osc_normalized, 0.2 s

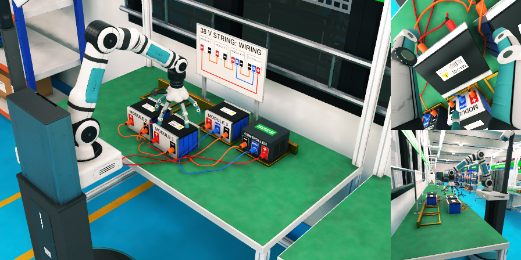R 535 -21 161, -1 2 -100, 100 0 -1, 158, tips 0 -100 141, 96 -31 140, 58 81 141, -58 80 141, -95 -31 140. Base. Camera -841 -1497 1394, 60 59 -54, 71 -71 1

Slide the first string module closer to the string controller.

[-0.004, -0.037, -0.001, 0.000, 0.000, 0.000, -1.00, 0.000, 0.000, 0.000, 0.000, 0.000, 0.000, 0.000, 0.000, 0.000, 0.000, 0.000, 0.000, 0.000, 0.000, 0.000, 0.000, 0.000, 0.000]
